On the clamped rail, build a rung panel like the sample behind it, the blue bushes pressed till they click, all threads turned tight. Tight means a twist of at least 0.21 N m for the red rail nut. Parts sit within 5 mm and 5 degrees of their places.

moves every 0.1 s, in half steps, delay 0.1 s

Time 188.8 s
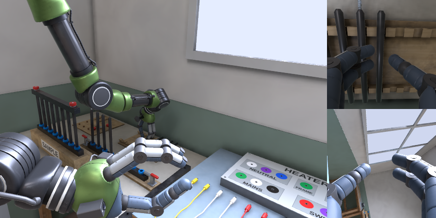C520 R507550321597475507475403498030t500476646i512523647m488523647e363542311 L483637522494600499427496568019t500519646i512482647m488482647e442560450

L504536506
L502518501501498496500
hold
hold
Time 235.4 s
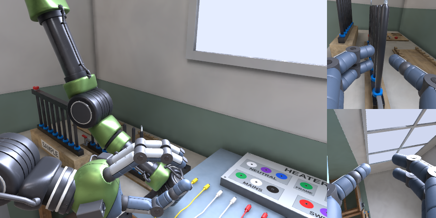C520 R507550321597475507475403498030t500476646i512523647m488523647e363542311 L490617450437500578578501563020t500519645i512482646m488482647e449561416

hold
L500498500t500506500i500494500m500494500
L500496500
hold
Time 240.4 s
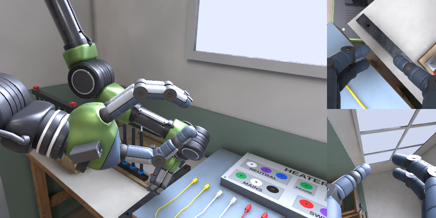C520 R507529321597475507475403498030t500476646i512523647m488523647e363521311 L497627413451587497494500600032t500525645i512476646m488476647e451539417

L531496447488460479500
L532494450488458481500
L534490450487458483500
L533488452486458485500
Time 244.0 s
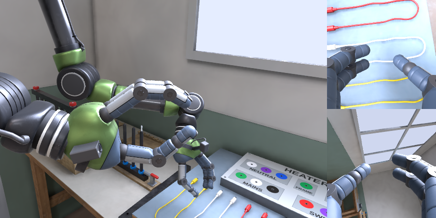C520 R507529321597475507475403498030t500476646i512523647m488523647e363521311 L531610391539585466423510437032t500525645i512476646m488476647e438543425

L476524551500454513500
L475522548498456512500
L473522548498456512500
L472522545497456514500
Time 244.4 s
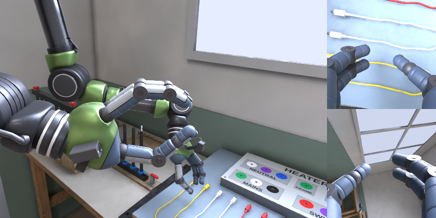C520 R507529321597475507475403498030t500476646i512523647m488523647e363521311 L527615401540589477443504418032t500525645i512476646m488476647e431545426

L470520543497456514500
L467520541495456513500
L465518539495456513500
L464516538494456513500
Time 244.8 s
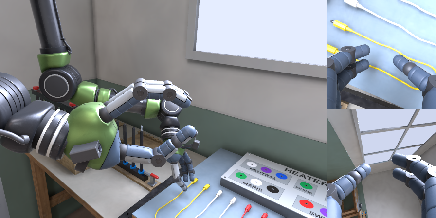C520 R507529321597475507475403498030t500476646i512523647m488523647e363521311 L522619409538592486468499405032t500525645i512476646m488476647e424545426

L464514536494456513500
L463516534494456513500
L462514531492456512500
L462512529491456514500
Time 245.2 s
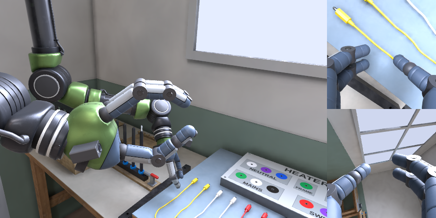C520 R507529321596475507475403498030t500476646i512523647m488523647e363521311 L516622416533594492496493400032t500525645i512476646m488476647e417545425

L461512527489456513500
L461510527489458513500
L458510524490458511500
L459508522490456511500
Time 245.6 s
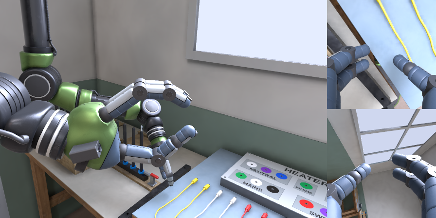C520 R507529321596475507475403498030t500476646i512523647m488523647e363521311 L509624421527596494524487404032t500525645i512476646m488476647e410545423

L460506518488456511500
L461506516485458512500
L461504514485458512500
L462504512486458510500
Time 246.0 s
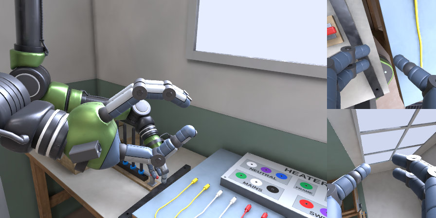C520 R507529321596475507475403498030t500476646i512523647m488523647e363521311 L501626425521597493550483415032t500525645i512476646m488476647e403544421

L462506512486458510500
L465510509487460508500
L473528505489470507500
L484544503492480504500
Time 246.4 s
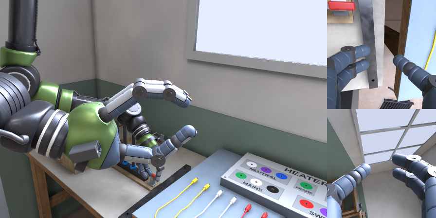C520 R507529321596475507475403498030t500476646i512523647m488523647e363521311 L494627427518598488571479433032t500525645i512476646m488476647e398543418

L493540502
hold
hold
hold
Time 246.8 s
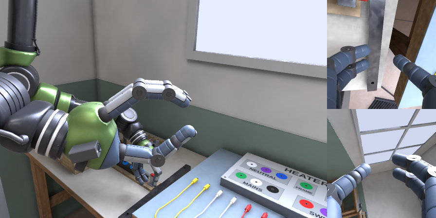C520 R507529321596475507475403498030t500476646i512523647m488523647e363521311 L492633427517598487577478440032t500525645i512476646m488476647e398543417

hold
L498516499
L498534499
L500548500501500503500
L499550502
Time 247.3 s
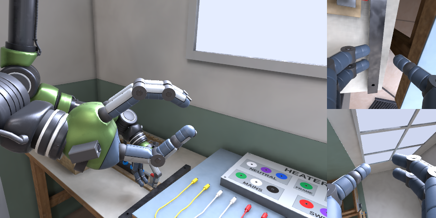C520 R507529321596475507475403498030t500476646i512523647m488523647e363521311 L492636427517598487577478440032t500525645i512476646m488476647e399543418

L499550502
L499550502
L498546499
L498538499
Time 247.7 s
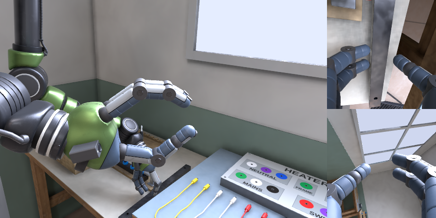C520 R507529321597475507475403498030t500476646i512523647m488523647e363521311 L492645427516598487577480440032t500525645i512476646m488476647e404544420

L498524499
hold
hold
hold
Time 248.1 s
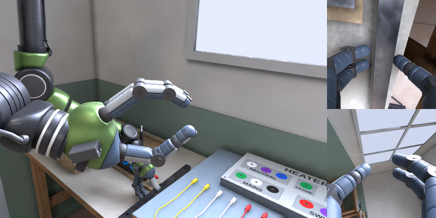C520 R507529321597475507475403498030t500476646i512523647m488523647e363521311 L492650427516598487577480440032t500525645i512476646m488476647e407545421

Lt500496500i500503500m500504500
L500500500t500489500i500511500m500511500
Lt500495499i500503500m500504499
Lt500489495i500507497m500508497
Lt500482491i500512494m500513494
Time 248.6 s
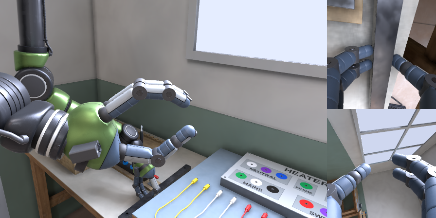C520 R507529321596475507475403498030t500476646i512523647m488523647e363521311 L492650427516598487577480440024t500521646i512480647m488480647e407545421

Lt500480491i500515494m500515494
L496500499t500481492i500517494m500518494
L481500489501506498500
L462500476501514498500
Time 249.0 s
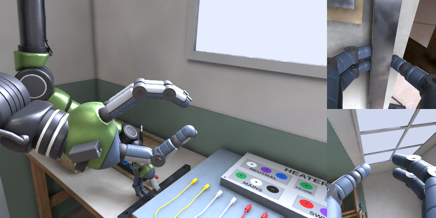C520 R507529321596475507475403498030t500476646i512523647m488523647e363521311 L492650427516598487577480440021t500518643i512480645m488480646e407545421

L445500468500518500500
L440500467500520500500
L438500466500520500500
L440500467500518500500
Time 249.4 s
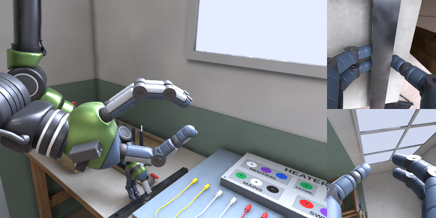C520 R507529321596475507475403498030t500476646i512523647m488523647e363521311 L484650423515598486571480433021t500518643i512480646m488481646e402544419

L443500468500518500500
L450500472500516500500
L467500480
hold
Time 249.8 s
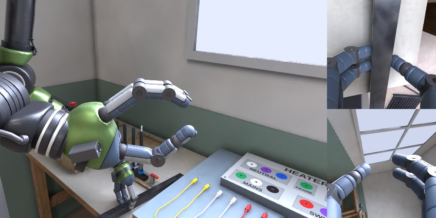C520 R507529321596475507475403498030t500476646i512523647m488523647e363521311 L474650417513598485563480425021t500518643i512481646m488481646e395542417

L497500497498502499500
L500500500
hold
hold
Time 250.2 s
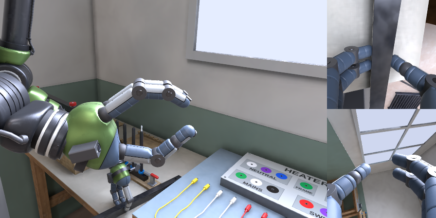C520 R507529321596475507475403498030t500476646i512523647m488523647e363521311 L472650416513598484561479424021t500518643i512481646m488481646e393542416

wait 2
L502500501
hold
L501500503
Lt500482494m500518493
hold
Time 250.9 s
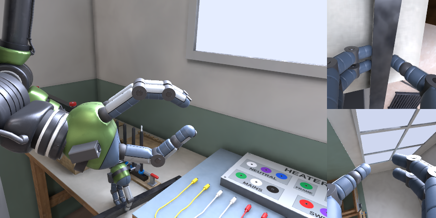C520 R507529321596475507475403498030t500476646i512523647m488523647e363521311 L472650416513598484561479424021t500518643i512481646m488481646e394542416

hold
hold
Lt500490496i500508497m500509497
Lt500500499i500500501m500500501
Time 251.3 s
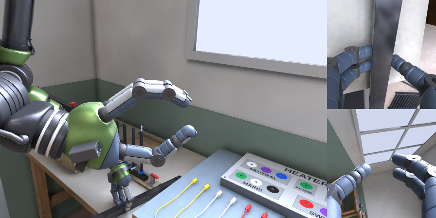C520 R507529321596475507475403498030t500476646i512523647m488523647e363521311 L472650416513598484561479424021t500519644i512481646m488481646e394542416

Lt500501500i500498500m500499500
Lt500502500i500497500m500497500
Lt500502500i500497500m500496500
Lt500502500i500497500m500497500
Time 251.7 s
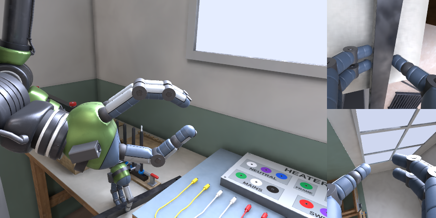C520 R507529321596475507475403498030t500476646i512523647m488523647e363521311 L472650416513598484561479424026t500522645i512479646m488479646e394542416

L500500500i500499500
Lt500502500i500499500m500498500
L507500504503500503500i500499500
L521502513508500507500t500502501i500498501
L532502524512500508500t500502501
